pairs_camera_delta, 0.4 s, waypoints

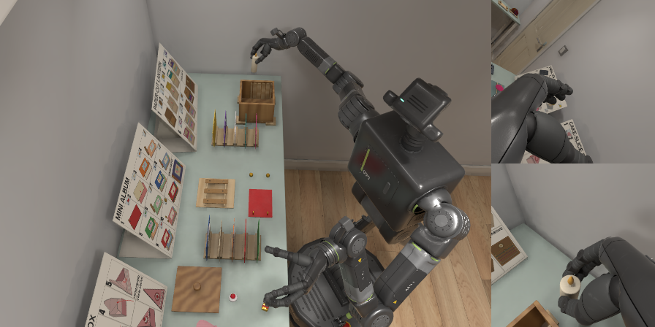R 45 -473 1854, -57 69 46, -43 -72 54, 20, tips 15 28 124, 24 62 125, 7 64 125, -10 41 57, -22 41 51. L 55 250 940, -100 -4 1, 3 -76 65, 96, tips 15 12 123, 21 -106 124, 4 -106 125, -13 -107 122, -28 -104 102. Base. Camera 1393, 1 -61 -79

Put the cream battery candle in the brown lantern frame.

R: position x=-21 y=+43 z=-55 rotation rx=-0.4 ry=+10.0 rz=+12.4 grip=-15 thumb thumb_x=+2 thumb_y=+22 thumb_z=-7 index index_x=-2 index_y=-10 index_z=-3 middle middle_x=-1 middle_y=-12 middle_z=-5 ring ring_x=-1 ring_y=+1 ring_z=-1 little little_x=+0 little_y=+0 little_z=+0 | L: position x=+0 y=+0 z=+0 thumb thumb_x=+0 thumb_y=+0 thumb_z=+0 index index_x=+0 index_y=+0 index_z=+0 middle middle_x=+0 middle_y=+0 middle_z=+0 | base forward=+0 left=+0 turn_left=+0.0
